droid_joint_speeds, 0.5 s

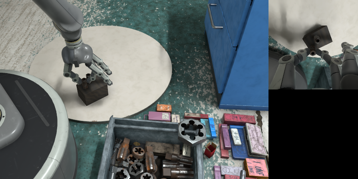R joints -30 20 -15 132 -3 31 37, 450 99 143, 5 -4 -100, 84 -54 7, 14, tips 0 -22 175, 30 99 175, 0 16 178, -30 99 175. Torso joints 7. Camera 102 -667 929, 43 55 -72, 78 -62 0

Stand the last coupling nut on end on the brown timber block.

[0.02, 0.06, 0.02, 0.00, 0.05, -0.07, 0.00, 1.00, 0.000, 0.000, 0.000, 0.000, 0.000, 0.000, 0.000, 0.000, 0.000, 0.000, 0.000, 0.000, 0.000]
